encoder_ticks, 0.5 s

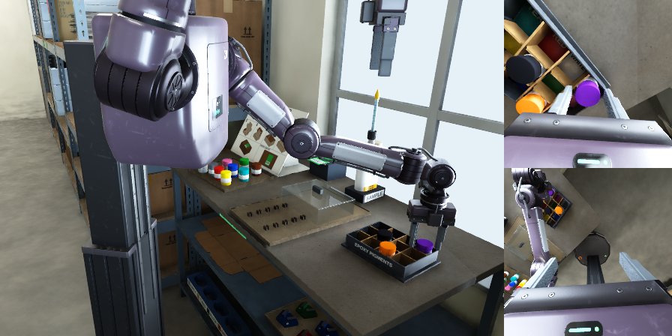R joints 164 -5 -137 89 -30 75 -166, 443 28 541, 0 0 -100, 0 -100 0, 110. L joints 45 1 0 37 -4 -82 91, 654 232 55, 0 0 -100, 100 -3 0, 56. Torso joints 814. Base. Camera 325 -746 608, -15 93 -35, 99 16 1
3918,1996,493,3060,1710,2896,161,110,2558,2059,2051,2471,2006,1117,3087,56,814,0,0,2048

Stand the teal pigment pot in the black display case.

3918,1996,493,3060,1710,2896,161,110,2547,2058,2054,2505,2007,1093,3088,56,814,0,0,2048
